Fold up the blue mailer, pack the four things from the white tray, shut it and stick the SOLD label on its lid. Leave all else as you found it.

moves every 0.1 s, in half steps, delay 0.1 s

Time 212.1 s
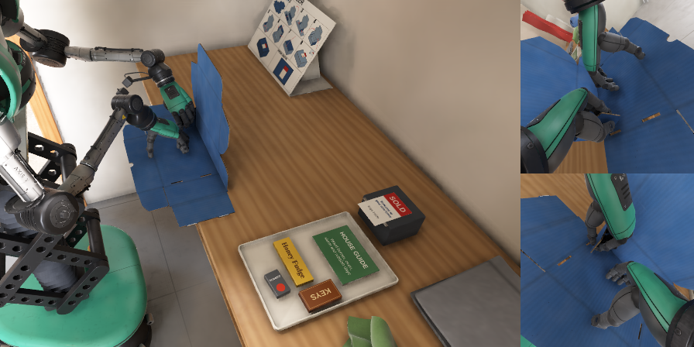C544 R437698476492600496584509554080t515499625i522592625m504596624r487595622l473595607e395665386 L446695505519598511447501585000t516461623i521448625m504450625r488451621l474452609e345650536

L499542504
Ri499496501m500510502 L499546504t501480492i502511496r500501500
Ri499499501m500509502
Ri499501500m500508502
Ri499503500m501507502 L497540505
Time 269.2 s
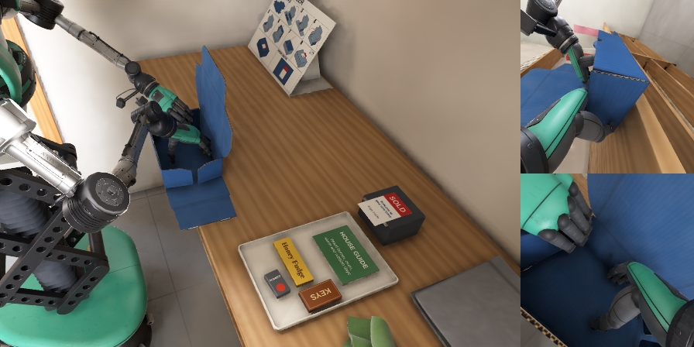C544 R454699474501600501584499554085t514495624i521596626m504594624r488597622l473597606e429644375 L448695508566575507462525589008t516463624i521440623m503439626r488435622l473430609e339627556

Rt502506501m502508502 L497466499492506509500t500501500i500497500m500498500r500497500l500497500e508466516
Rm502508502 L497446503487510519500t500501500i500496500m500497500r500497500l500497500e514444523
Rt503506501m502509502 L496432508484512527500t500506500i500494501m500494500r500495500l500495500
R496536495t503506502i500500501 L495430510480510530500t500513500i500487501m500489499r500491500l500490500
Rt503507502m502509502 L494438515476506529500t500518500i500482501m500486499r500488500l500486500
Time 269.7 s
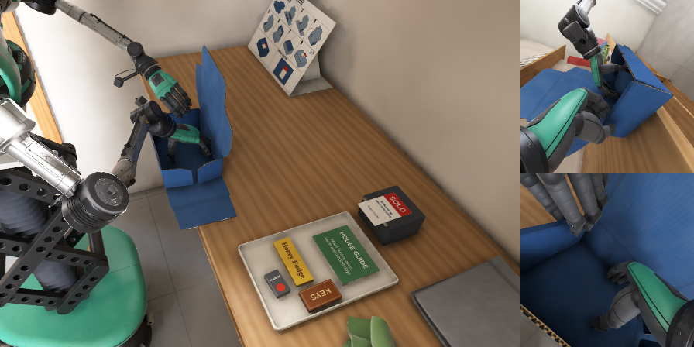C544 R454699474501600501584499553085t514496624i521596625m504594625r488597622l473597606e428644374 L445682508554584494465529589019t516468624i521434624m503434626r488430622l473424609e341617560

Rm502510502 L496458520474494523500t499519500i500481501m500485499r500487500l500486499
L495480523472484518500i500488501r500492499l500492499
L496490525471478514500t500508500i500496500l500498500
Rm503511501 L496494527473476513500i500501500l500502501
Rt503507501 L498496526473476513500i500503500
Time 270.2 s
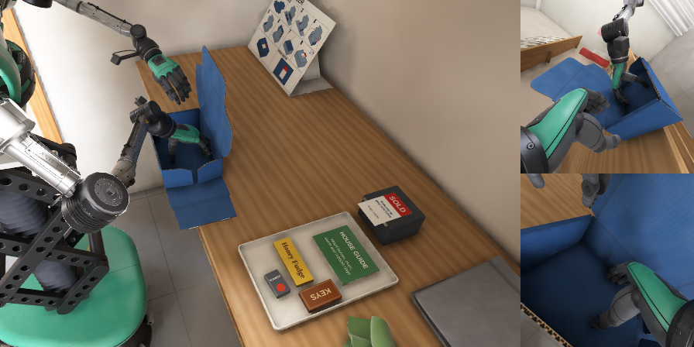C544 R454699473501600501584499554084t514497624i521596626m504595626r488597622l473597606e428644374 L442673512541588477450543575058t515489624i521415625m503417625r487416621l473409609e337613561

L498496526473476513500i500502500l500504500
Rm502511501 L497496524475476513500
Rm502512501 L497496524475476513500
Rt503507501 L497494524472476511500e473512496
L496496527472476511500e470516493
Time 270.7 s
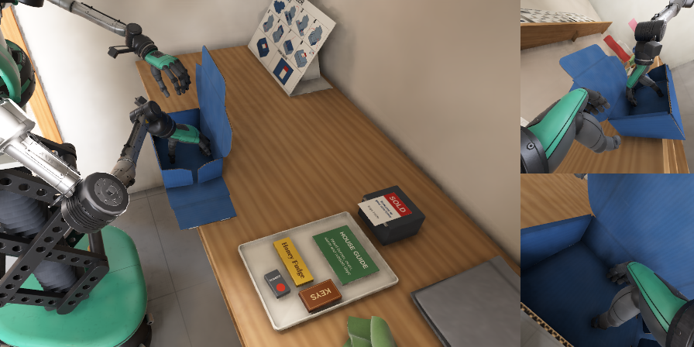C544 R454699473501600501585499553084t515497624i521596626m504595625r488597622l473597606e428644374 L440670518537585464430551549058t515490624i521417625m503417625r487416621l473414609e331613561

L496498525473478513500l500501500e470514493
L497494524475478513500e475508494
Rm502513500 L496498525475476513500e473508494
Rt504506501 L496496527472476511500e473506494
L496498525472476511500e475506494
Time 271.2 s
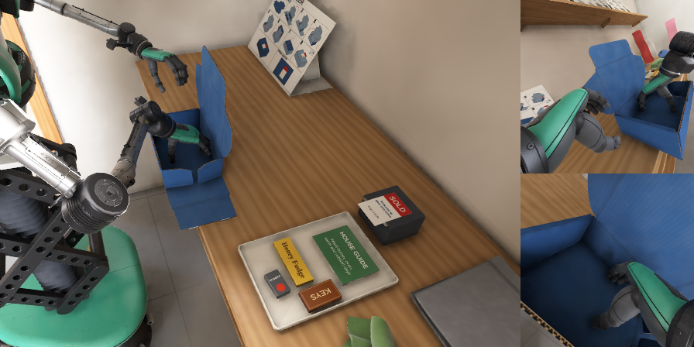C544 R454699473501600501584499553084t515497624i521596626m504596625r488597622l473597606e428644374 L438668524537579451416551519058t515490624i521417625m503417625r487416621l473415609e323616560

L497496524473476513500e477502493
L497496524473476513500e477502493
L497496524475476513500e477502493
L501500523475476513500e481504494
L509498520472476511500e488506496
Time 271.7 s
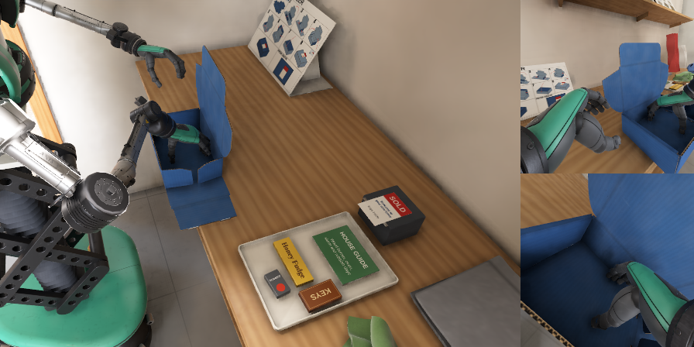C544 R454699473501600501584499554085t515497624i521596626m504598625r488597622l473597606e429644374 L436666529541570441410542487058t515490624i521417625m503417625r487416621l473415609e317617558

L520500515472478511500e499510496
L527502512475478513500e508510499
Rm501510501 L535500511475476513500e515506501
Rm501509501 L538504506473476513500e523502505
L542502505472476511500
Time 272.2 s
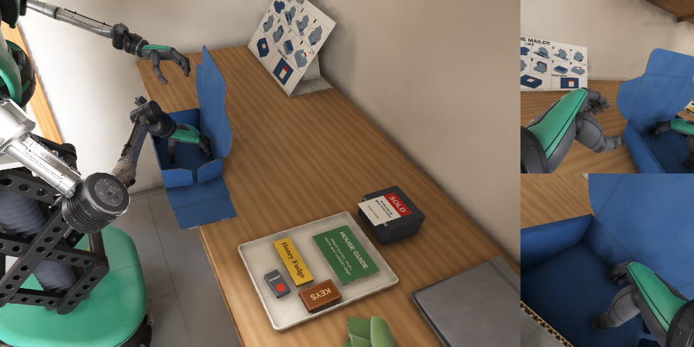C544 R454699473501600500584499554085t515497624i521596626m504598625r488597622l473597606e429644374 L441665532548559435412525459058t515490624i521417625m503417625r487416621l473415609e317619557

Rt505506501 L542504505472476511500
L542502505475476513500
Rm501508501 L539502504475478513500
L537502477482484510500
L532502443490490508500e556466511
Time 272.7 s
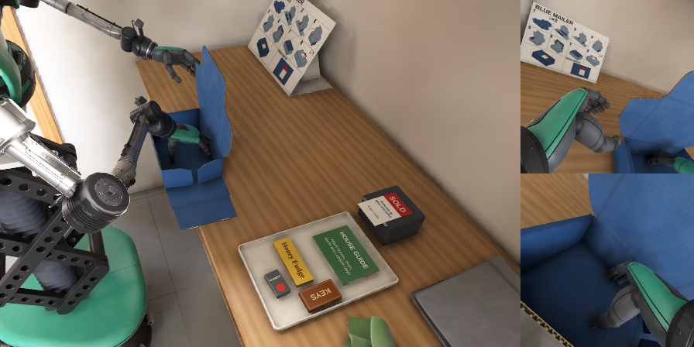C544 R454699473501600501584499554085t515497624i521596626m504598625r488597622l473597606e429644374 L452664532556547432422503437058t515490624i521417625m503417625r487416621l473415609e328614561

Rm501508501 L508500436e534472508
L477502444e503484503
Rm500507501 L458504455e480490503
Rt505507501 L453502461m501500500e473492501
L460502454
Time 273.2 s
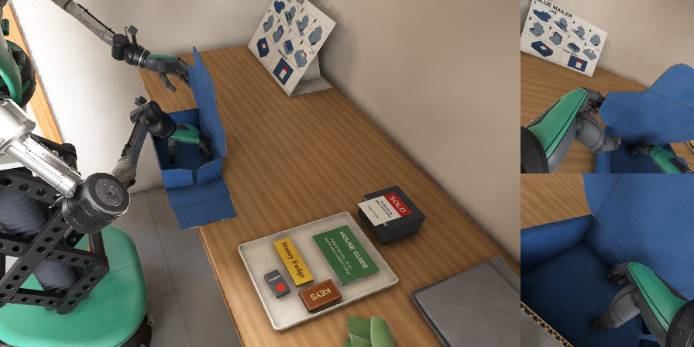C544 R454699474501600501584499554085t514497624i521596626m504598625r488597622l473597606e429644374 L447664516558547433424500435059t515490624i521417625m503415625r487416621l473415609e333607563

Rt506507501 L471502444498500501500m501503500
Rm501507501 L489500434498496501500
L506502430500488500500m500504500
Rt507508501 L526502432500480500500i501505500m500502500
Rm501506502 L541502438498474501500m499500500
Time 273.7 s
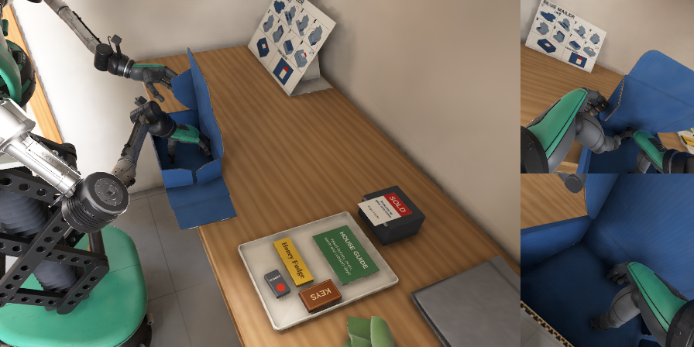C544 R454699474501600501584499554085t514497624i521596626m504598625r488597622l473597606e429644374 L442664502563547438430500429060t515490624i520412625m504418625r487416621l473415609e334609563

L551504451498474501500i501508501m500499500
Rm501505502 L557506468500476500500
L559504482500478500500
L558502491500482500500e539554466
L541504497501488502500e510554472
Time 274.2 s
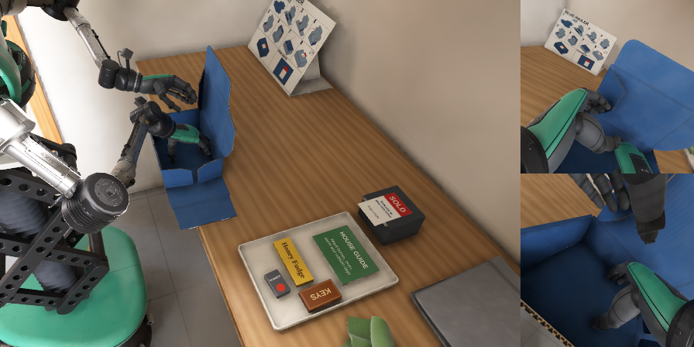C544 R454699473501600501584499554085t515497624i521596626m504598625r488597622l473597606e429644374 L455664492576546454448501415056t515490624i521420626m504417625r487416621l473415609e354620556

Rm500505501 L518504503499496503500i500498500e498526488
L495502510498510501500i500497500
Rt506509502m500504501 L475502519500526500500i500496499
L461502523500532500500i500496499
L459502522498534501500i500496500
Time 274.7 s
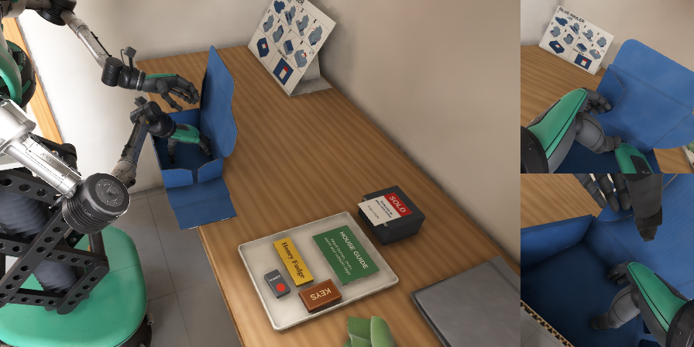C544 R454699473501600501584499554085t515497624i521596626m504597625r488597622l473597606e429644374 L454664494571547448441500419057t515490624i521419625m504417625r487416621l473415609e350624556

Rt507509502 L459504528498532501500i500496500
L459504537500528500500
Rm500503501 L461504549500518500500
Rt503505501m500501501 L466502558i500501500
Rt501508501i500497500m500498500 L480502542
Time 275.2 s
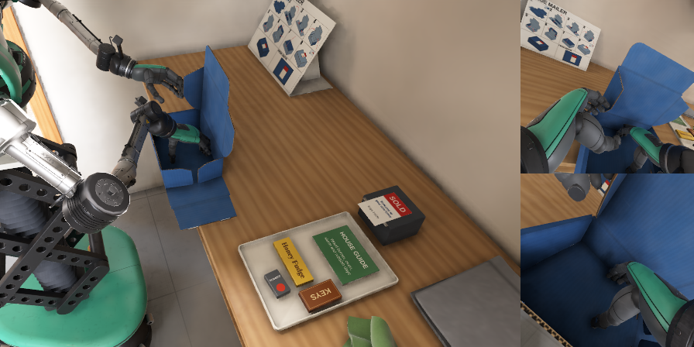C544 R454699474501600501584499554085t515497625i521596626m504597625r488597622l473597606e429644374 L441664503558547433424501435059t515490624i521415625m504417625r487416621l473415609e332613562

Rt501514502i500494501m500496501 L496502518
Rt501516501i500494501
Rt501514501
hold
Rt501512501i500496500
Rt502511501i500497500
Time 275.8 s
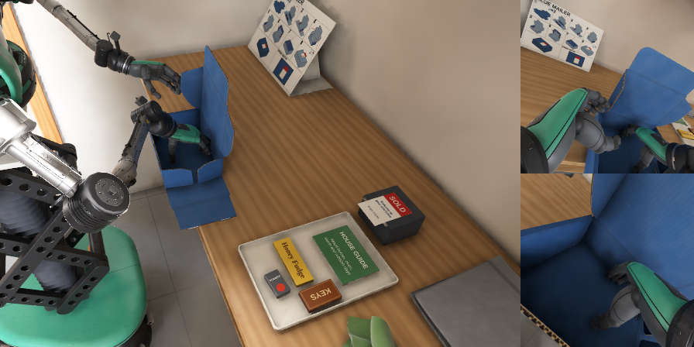C544 R454699474500600501584499554085t514496624i521594626m503596624r488597622l473597606e429644374 L439664507558547433424500435058t515490624i521416625m504417625r487416621l473415609e327610562

Rt502509501i500498500m501498501 L507504502
Rt502508501i500499500
Rt502506501m501499501
Ri500501500
Rt501505501
R497518491t502513502i500496501m501496501r500492500l500494503 L501502502502506499500t500504500i500497500m500496500r500496500l500496500
R498476488t502528501i500488501m501492501 L497506503508518497500t500510500i500491500m500490500r500491500l500494500
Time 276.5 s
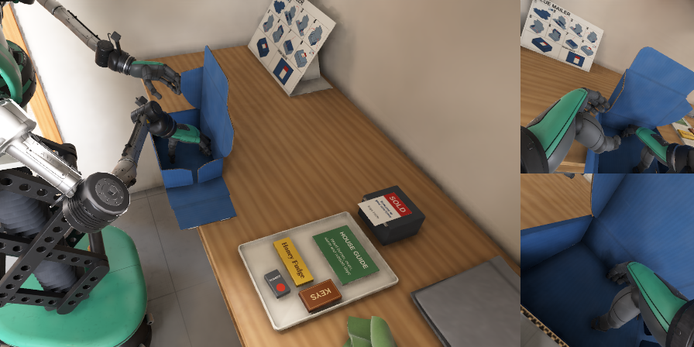C544 R454699474500600501584499554085t514495624i521594626m503596624r488597622l473597606e429644374 L440664507558547433424500435058t515490624i521416625m504417625r487416621l473415609e327611562

R502430487t503542497i499479500m500486500e518474484 L491506503515528495500t500512500i500488500m500487500r500488500l500492498
R505394490t503540492i499478498m500487499r500497500l500497501 L484504501517532494500l500494498
R503400484500496500500t503535487i500475495m500481498r500493500l500493501 L483504499515530495500l499494498
R501434478502492499500t498483502i501501500m500499501r500497500l500495501 L487504500511522496500m500499500
R501474485502494499500m500498501r500493500l500495500 L494502500506510498500
